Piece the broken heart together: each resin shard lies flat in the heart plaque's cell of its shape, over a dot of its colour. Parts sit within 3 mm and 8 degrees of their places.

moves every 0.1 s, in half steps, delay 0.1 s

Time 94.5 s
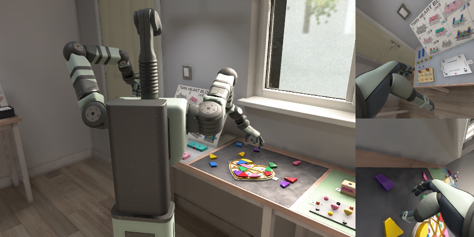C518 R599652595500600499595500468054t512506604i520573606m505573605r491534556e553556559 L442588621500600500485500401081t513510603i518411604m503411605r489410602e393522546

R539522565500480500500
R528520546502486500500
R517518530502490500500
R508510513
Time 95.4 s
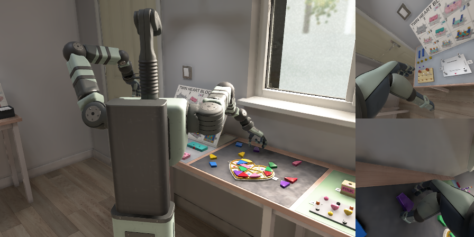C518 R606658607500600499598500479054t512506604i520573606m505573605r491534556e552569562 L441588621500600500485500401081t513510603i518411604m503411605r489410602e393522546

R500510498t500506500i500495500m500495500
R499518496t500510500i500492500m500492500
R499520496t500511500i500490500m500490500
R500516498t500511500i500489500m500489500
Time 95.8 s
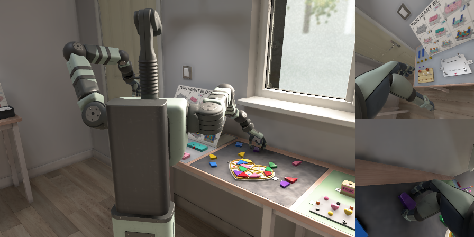C518 R606661607500600499598500479038t513514604i520565606m505566605r491534556e552572562 L442588621500600500485500401081t513510603i518411604m503411605r489410602e393522546

R500510498t500510500i500489500m500488500
Rt500509500i500489500m500489500
Rt500505500i500494500m500496500
Rt500501499i500499499m500499499
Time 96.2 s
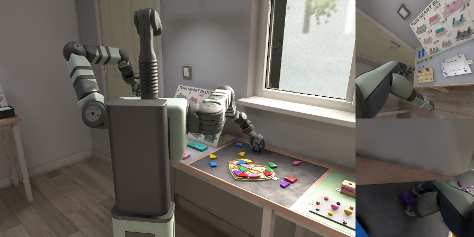C518 R606662607500600499598500479022t513520605i520555606m505556606r491534556e552573563 L441588621500600500485500401081t513510603i518411604m503411605r489410602e393522546

Rt501506498i500498499m500498499r500500499
R499498496t501508498m500497499r500500497
R499482496i499496499m500496499
R499464496500498500500
R500456490502486500500r500500498
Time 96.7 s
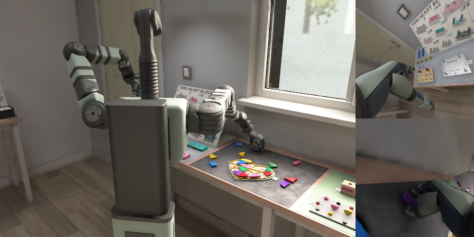C518 R606660607500600499598500479022t513521604i520556605m505557606r491534553e552570562 L442588621500600500485499401081t513510603i518411604m503411605r489410602e393522546

R498456478500472502500r500500498
R496458464501454504500
R494462454501438504500r500500498
R491478445499424506500
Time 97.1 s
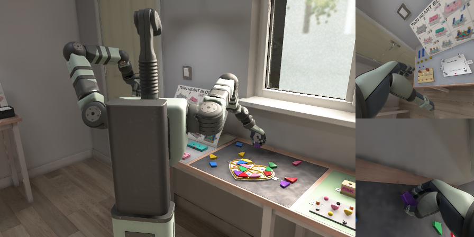C518 R606651602499600499600502505022t513521604i520555605m505557605r491534551e558551554 L441588621500600500485499401081t513510603i518411604m503411605r489410602e393522546

R490494439499414506500
R490500439499412506500r500501498
R490500441497412505500
R489500443495410505500
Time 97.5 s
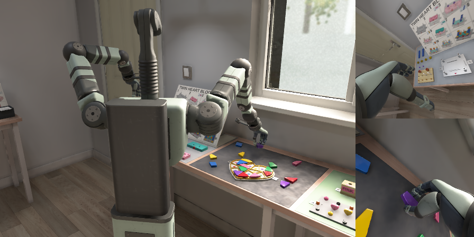C518 R604650591495600497583506556022t513521604i520555605m505557605r491534549e567541543 L442588621500600500485500401081t513510603i518411604m503411605r489410602e393522546

R489500443495410505500
R489498443496410503500
R488498441496408501500
R486498441494408501500
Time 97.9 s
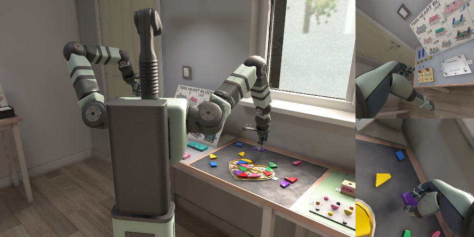C518 R602650579497599490532510594022t513521604i520555605m505557605r491535548e577538530 L442588621500600500485500401081t513510603i518411604m503411605r489410602e393522547

R487498443494410499500
R487498443493410497500
R488500441493410497500
R488500439495412497500
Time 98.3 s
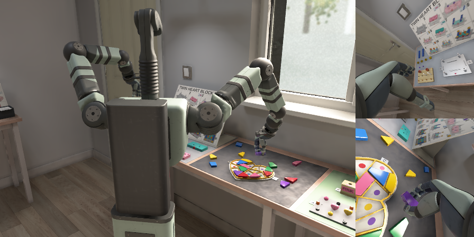C518 R600650567505599486467515593022t513521604i520555605m505557605r491535548e581540526 L442588621500600500485500401081t513510603i518411604m503411605r489410602e393522547

R488500441495414497500
R489508447495422495500
R491518455497432494500
R491522467497450496500
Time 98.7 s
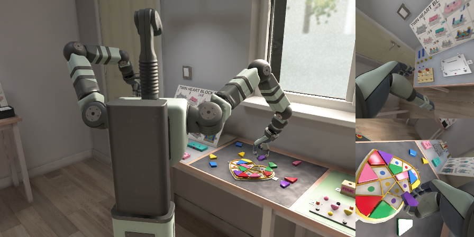C518 R598650555516598489419519555022t513521604i520555605m505557605r491535548e580542530 L442587621500600500485500401081t513510603i518411604m503411605r489410602e393522547

R494518477498468498500
R496510488500484498500
R497502494
R498498498500500500500
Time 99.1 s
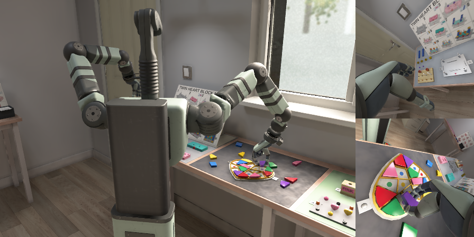C518 R597655550520598492407521531022t513521604i520555605m505557605r491535548e578545535 L442588621500600500485500401081t513510603i518411604m503411605r489410602e393522547

hold
hold
hold
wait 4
R495498497504498499500
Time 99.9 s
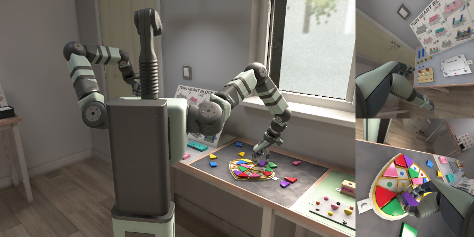C518 R597655550520598492407521531022t513521604i520555605m505557605r491535548e578545535 L442588621500600500485500401081t513510603i518411604m503411605r489410602e393522547

R495500495506496499500
R495504495
R497506496502500498500
R498508498
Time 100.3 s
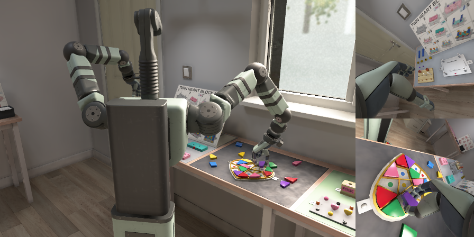C518 R597656549521598495407521531022t513521604i520555605m505557605r491535548e578545535 L442588621500600500485500401081t513510603i518411604m503411605r489410602e393522547

R498508498t499507498i500497499m500495498r500501500
R498508498
R498506498
hold
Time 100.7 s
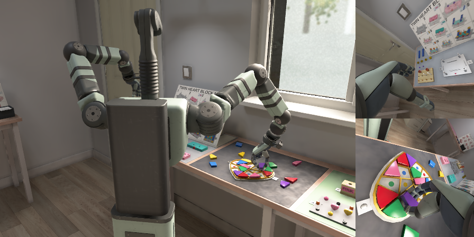C518 R597657549521598495407522531022t512521604i520555605m506556605r491536548e579547536 L442588621500600500485500401081t513510603i518411604m503411605r489410602e393522547

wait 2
Rt500504499i500499500m500498499
Rt501500500i500500501m500499500
Rt500499500i500501500m500501500
hold
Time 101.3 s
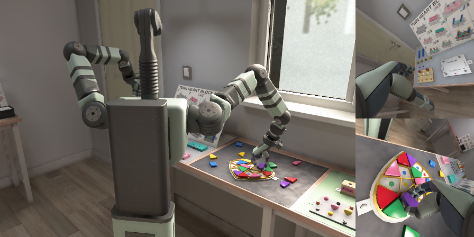C518 R597658549521598495407522531023t512520604i520556606m506557605r491536548e579547536 L442588621500600500485500401081t513510603i518411604m503411605r489410602e393522547

Rt500499500i500501499m500501500
Rt500499500i500502500m500502500
Rt500497500i500503500m500503500
hold
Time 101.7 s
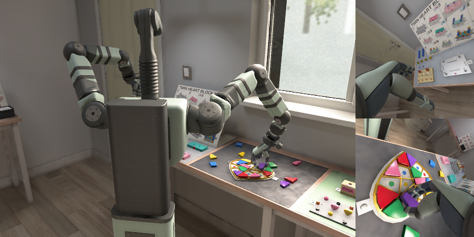C518 R597658549521598495407522531026t512519604i520557605m506558605r491536548e579547536 L442588621500600500485500401081t513510603i518411604m503411605r489410602e393522547

Rt500498500i500503500m500502500r500499501
Rt501500500i500503500r500499504
R500492498m500501500r500498505
R500480498r500499505
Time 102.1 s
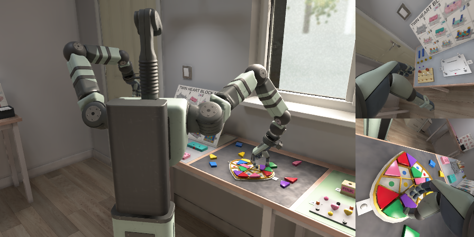C518 R597657549521598495407522531031t512517604i520560605m506561605r492535550e579547536 L442588621500600500485500401081t513510603i518411604m503411605r489410602e393522547

R498476498r500499504
hold
hold
hold
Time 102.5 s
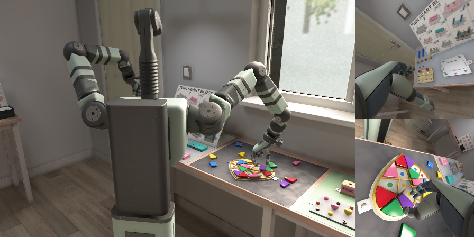C518 R597654549521598495407522531031t513517604i520561605m506561605r492534555e578544535 L442588621500600500485500401081t513510603i518411604m503411605r489410602e393522547

R510482488501502504500t500498500i500502500m500502500
R524468474503508506500t500495500i500506500m500506500
R540476459504514510500t500491500i500509500m500509500
R554492447504518513500t500489500i500511500m499511500
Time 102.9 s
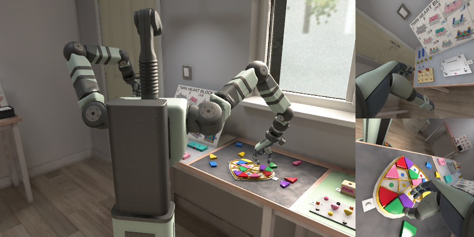C518 R600650546518598496408518535037t513515604i520565605m506565605r492534555e582543529 L442588621500600500485499401081t513510603i518411604m503411605r489410602e393522547

R566506434505520515500t500488500i500511500m499511500
R572516431505522515500t500489500i500510500m500511500
R566522434504522513500m500507500
R554522445504518512500
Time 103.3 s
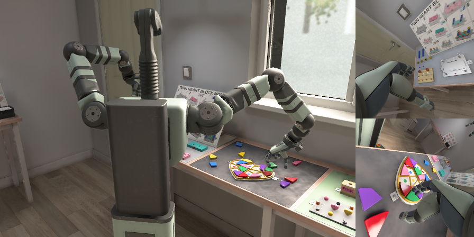C518 R612652535508600497412508547060t513503604i520576605m505576606r492534555e592550515 L442587621500600500485500401081t513510603i518411604m503411605r489410602e393522547

R538520459504514510500t500498500
R524518474503510506500
R510510488
R503502495
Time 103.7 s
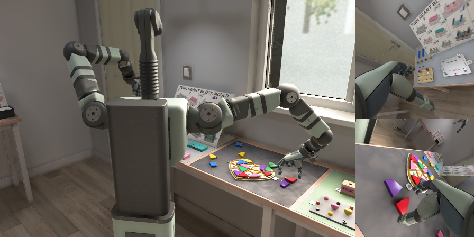C518 R622657525500600499418500557068t513498604i520579605m505580606r492533555e599562500 L442587621500600500485500401081t513510603i518411604m503411605r489410602e393522547

hold
R498498498
R498500498t500503500i500498500m500499500
R498508498t500506500i500495500m500495500
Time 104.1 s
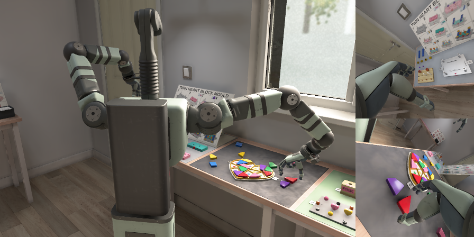C518 R622657525500600499418501557068t513498604i520579605m505580606r492534555e599562500 L442588621500600500485499401081t513510603i518411604m503411605r489410602e393522547

R498518500t500509500i500491500m500492500
R498520500t500511500i500489500m500489500
R498516498t500512500i500489500m500489500
R498508498t500512500i500489500m500488500
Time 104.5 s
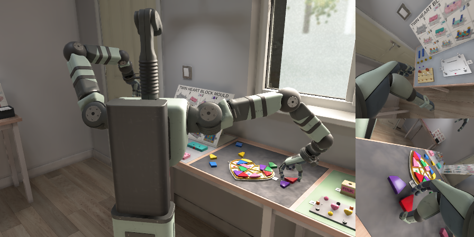C518 R622660525500600499418501557053t513506604i520571605m505573606r492533555e600565500 L442588621500600500485500401081t513510603i518411604m503411605r489410602e393522547

Rt500511500m500489500
Rt500502500i500499500m500499499
Rt501505499i499498499m500500499r500500498
Rm500502499
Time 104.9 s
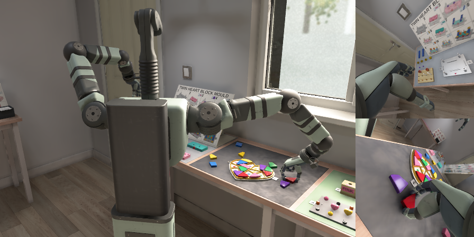C518 R622662525500600499418501557036t512514605i521564606m505563605r492533555e600565500 L442588621500600500485500401081t513510603i518411604m503411605r489410602e393522547

R498496498t501508499i499494499m500497499r500500497
R498480498t500507499
R496464501i499493500m500496500r500500498
R485458507500504500500r500500498
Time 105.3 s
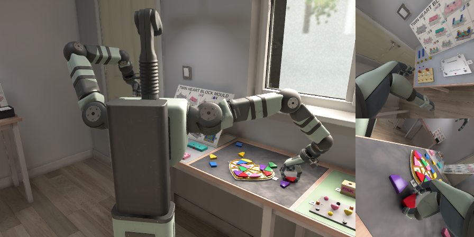C518 R622659525500600499418501557035t513516604i520564605m505563605r492534552e599563500 L442587621500600500485500401081t513510603i518411604m503411605r489410602e393522547

R472458513500510500500r500500498
R453462524500516500500r500500498e476438524
R437466535500522500500
R424478541500526500500
